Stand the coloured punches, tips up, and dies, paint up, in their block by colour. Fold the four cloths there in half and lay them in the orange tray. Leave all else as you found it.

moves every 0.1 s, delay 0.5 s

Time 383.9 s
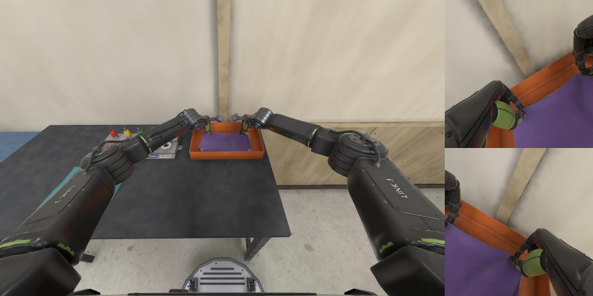C546 R528629396485598514499485599000t515540623i516555624m506545563r490543556l478542551e580571303 L480629396515598515500515401000t516461623i517447624m507455563r490457556l478458551e427580303 E500546

Rt500500499i500499499m500500502r500499502l500499501 L500499499t500500499i500499500m500500502r500501502l501501502
Rt500490501i499509501m500499504r500498506l501498506 Lt500509501i499490502m500501507r500502507l501501503
Rt500485501i499514501m500500507l501498505 Lt499514501i498485502m500502510r500502506l500501505
Rt500486501i499514501m500499506l501499507 Ll500501504
Rm500500503r500500502 Lm499500505r500500502
Ri499503500m500500502r500500502 Lt500503500r500500502l500500502
Rm500500502r500500502l500500501 Lr500500502l500500502
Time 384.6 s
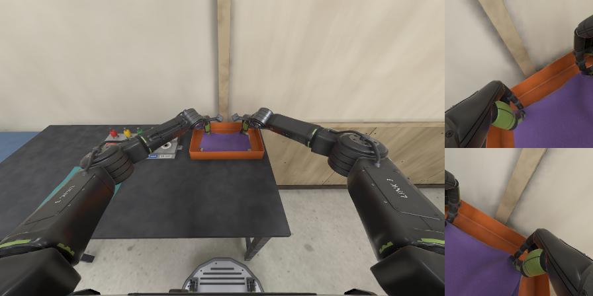C546 R528629396485598515500485599000t515539623i516556624m507544565r490541558l478541552e580571303 L480629396515598515500515401000t515463623i517444624m507455565r490459558l478459553e427580303 E500546

Rr500500502 Lm500500501r500500502
Ri500499500m500500502r500500502 Lr500500502
Rm500500502r500500502 Lr500500502l501500501
R500499499 L500499499
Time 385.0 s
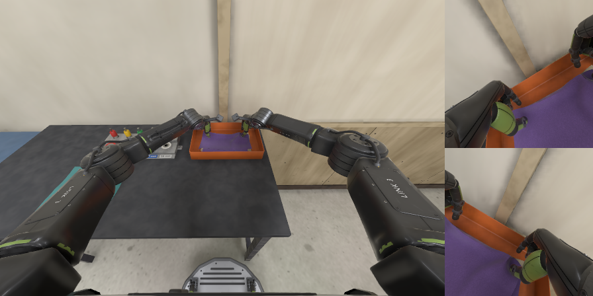C546 R528629396485598515500485599017t515525624i515570625m507544571r490541564l479539559e580571303 L480629396515598515500515401017t515475624i515431626m506456574r490460564l478460558e427580303 E500546

Rm500500502 L500499500
R499499500 L500498500l500501501
R499498500 L500497500
R499497499 L500496499
R500495498 L500496499
R500494498 L499494499
